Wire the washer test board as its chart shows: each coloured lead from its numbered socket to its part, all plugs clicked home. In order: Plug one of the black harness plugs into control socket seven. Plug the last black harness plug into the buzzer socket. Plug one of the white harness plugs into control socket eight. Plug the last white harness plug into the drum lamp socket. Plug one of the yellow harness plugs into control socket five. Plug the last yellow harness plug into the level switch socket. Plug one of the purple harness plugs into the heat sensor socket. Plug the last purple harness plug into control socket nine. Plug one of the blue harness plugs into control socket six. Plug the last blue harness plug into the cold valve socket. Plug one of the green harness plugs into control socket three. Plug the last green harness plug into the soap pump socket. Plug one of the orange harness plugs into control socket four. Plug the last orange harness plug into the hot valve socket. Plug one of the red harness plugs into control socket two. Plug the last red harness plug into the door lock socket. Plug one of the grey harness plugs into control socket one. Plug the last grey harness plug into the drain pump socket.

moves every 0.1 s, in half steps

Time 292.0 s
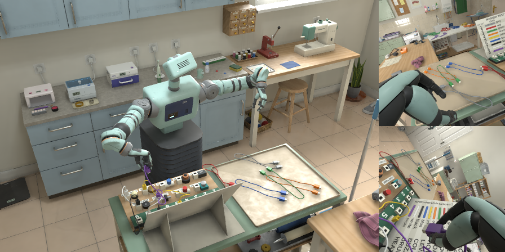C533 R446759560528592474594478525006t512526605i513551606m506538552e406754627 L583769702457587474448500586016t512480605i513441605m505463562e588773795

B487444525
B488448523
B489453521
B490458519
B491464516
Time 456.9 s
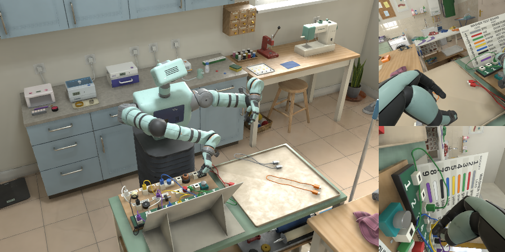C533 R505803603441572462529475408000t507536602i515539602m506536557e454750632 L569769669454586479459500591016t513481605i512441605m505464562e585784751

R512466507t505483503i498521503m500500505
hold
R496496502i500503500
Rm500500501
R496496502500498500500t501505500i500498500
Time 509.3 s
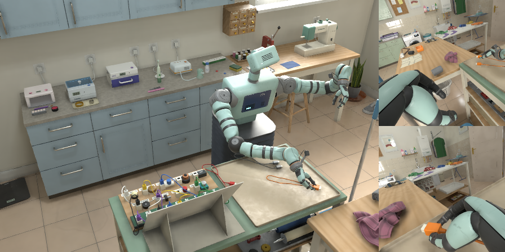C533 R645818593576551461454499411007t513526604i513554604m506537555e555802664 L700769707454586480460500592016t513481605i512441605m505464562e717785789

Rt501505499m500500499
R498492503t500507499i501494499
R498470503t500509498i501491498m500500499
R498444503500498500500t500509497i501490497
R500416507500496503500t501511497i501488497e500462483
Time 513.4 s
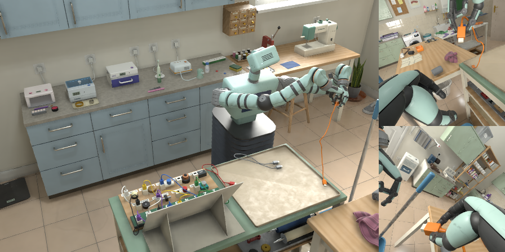C533 R685747676518598503596483477005t513528604i513552605m506538553e592748682 L700769707454586480460500592016t513481605i512441605m505464562e717784789

hold
hold
hold
hold
hold
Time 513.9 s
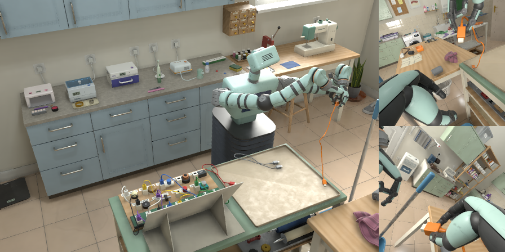C533 R685747676518598503596483477005t513528604i513552605m506538553e592748682 L700769707454586480460500592016t513481605i512441605m505464562e717784789

B501495498
B504485493
B507474489
R483496493 B509464485
B510455481
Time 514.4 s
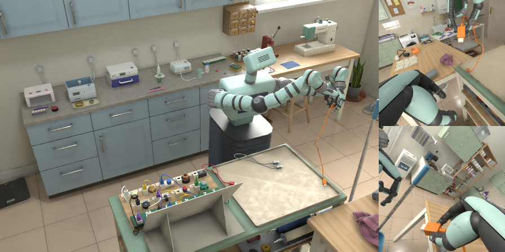C533 R677747669518598502595483475005t513528604i513552605m506538553e580748674 L692769700453586481463500593016t513481605i512441605m505464562e709784778

B512448477
B513443475
B514439474
B514436473
B514436472
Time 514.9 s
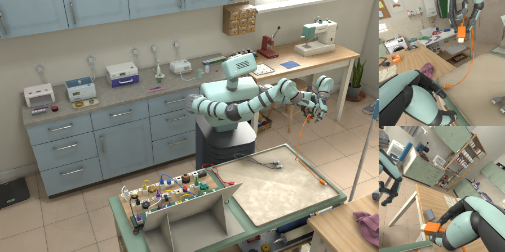C533 R636747640518598501592483465005t513528604i513552605m506538553e544748656 L654769668451586486472500596016t513481605i512441605m505464562e682784747

B514438473
B514441474
B513447477
B511454480
B508462484
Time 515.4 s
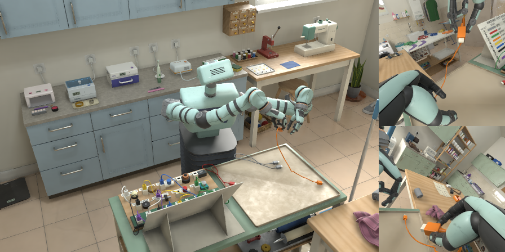C533 R600747618519598499589483457005t513528604i513552605m506538553e508747642 L620769645451586490481500598016t513481605i512441605m505464562e653785720

B506472488
B504483492
B502493497
hold
hold
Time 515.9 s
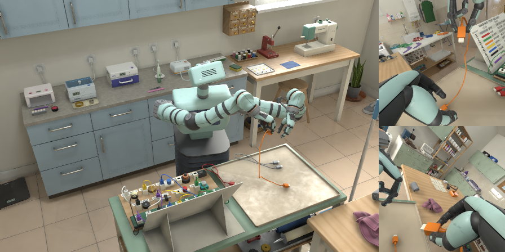C533 R586747612519598499587483454005t513528604i513552605m506538553e498748639 L608769638450586492484500599016t513481605i512441605m505464562e645785713

hold
hold
hold
hold
hold
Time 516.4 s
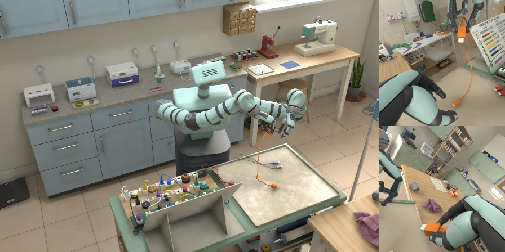C533 R586747611519598499587483454005t513528604i513552605m506538553e498748639 L608769638450586492484500599016t513481605i512441605m505464562e645784713

hold
Rt503516494i503482493
hold
hold
hold
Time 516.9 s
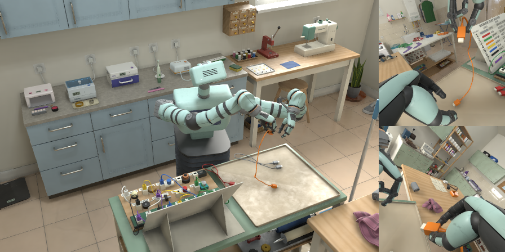C533 R587747612519598499587483454005t514528604i513552605m506538553e498748639 L608769638450586492484500599016t513481605i512441605m505464562e645784713

hold
hold
hold
hold
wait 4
R476508494497494501500
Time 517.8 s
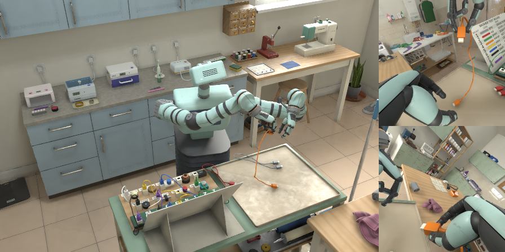C533 R587747612519598499587483454005t514528604i513552605m506538553e498748639 L608769638450586492484500599016t513481605i512441605m505464562e645784713

R452520484493488501500
R429530472490482502500
R413538465488476502500
R405544462488474502500e420556458
R402546461488476503500e413548465
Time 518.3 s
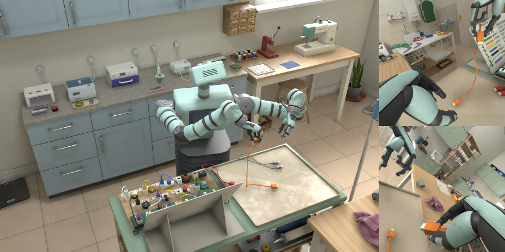C533 R568757603518598492594480472005t514527604i513552605m506538553e481762628 L608769638450586492484500599016t513481605i512441605m505464562e645784713

R399546462490476502500
R399548462490476502500
R400548460488478502500
R399548457489478500500
R399548457491478501500
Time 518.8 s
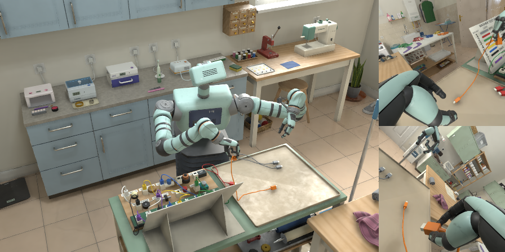C533 R541770591520597485598479495005t514527604i513552605m506538553e458777624 L608769638450586492484500599016t513481605i512441605m505464562e645785713

R398546459491478501500
R398546459489478500500
R398546459487478499500e453542513
R399546457490478498500t501516495
R399548457490478498500
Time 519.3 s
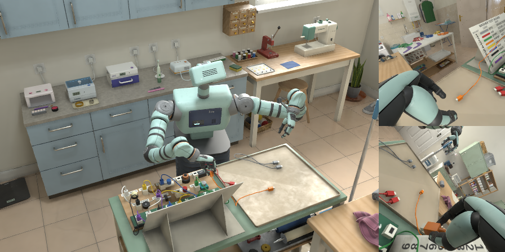C533 R514784579525595480596478517005t514527604i513552605m506538553e443789627 L608769638450586492484500599016t513481605i512441605m505464562e645785713

R398550459488478497500
R403554461488480497500
R422564469493482497500
R444572478494488498500
R468566489496494500500
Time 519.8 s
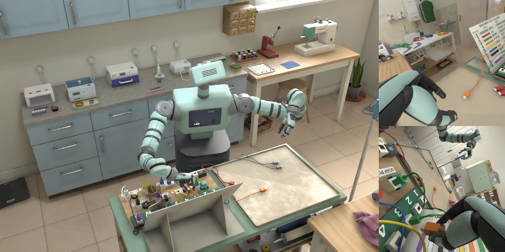C533 R492801569533592477590476536005t514527604i514552605m506538553e435795630 L608769638450586492484500599016t513481605i512441605m505464562e645785713

R486552496
R496528500t501519493
R498506504500500500500
hold
hold
